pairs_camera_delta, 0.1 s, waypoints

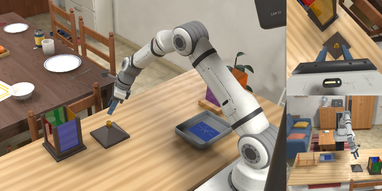R -141 54 1629, -43 77 48, -3 -54 84, 48. Base. Camera 1097, 0 -84 -55

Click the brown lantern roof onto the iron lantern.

position x=+7 y=+30 z=+26 rotation rx=+0.5 ry=+6.1 rz=+3.6 | base forward=+0 left=+0 turn_left=+0.0
